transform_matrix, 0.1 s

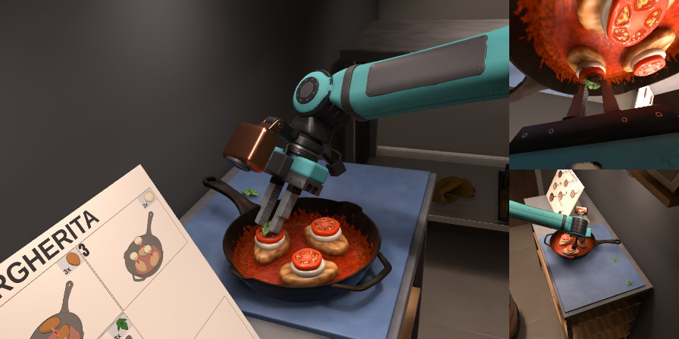R 790 150 78, 7 61 -79, -99 11 0, 24. Camera 294 636 518, 66 -61 -44, -71 -70 -8
matrix: -0.087 -0.993 0.073 0.790 -0.781 0.114 0.614 0.150 -0.618 -0.004 -0.786 0.078; gripper: 0.024

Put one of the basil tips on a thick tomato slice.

matrix: -0.088 -0.993 0.074 0.789 -0.782 0.114 0.613 0.150 -0.617 -0.004 -0.787 0.074; gripper: 0.019
